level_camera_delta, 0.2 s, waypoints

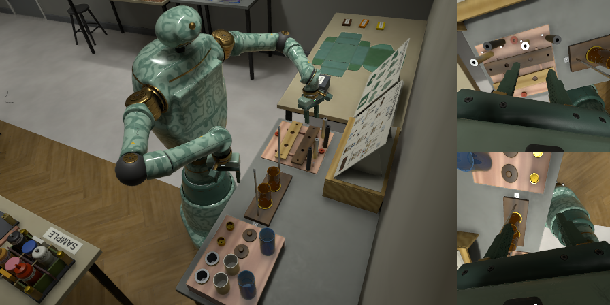R -110 911 748, 1 100 1, -99 1 10, 74. L 268 968 1115, 8 99 -11, -83 0 -56, 46. Base. Camera 1234, -8 72 69, 99 11 0

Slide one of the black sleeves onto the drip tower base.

R492525452499517501500 L508521512491486492500 B500500500
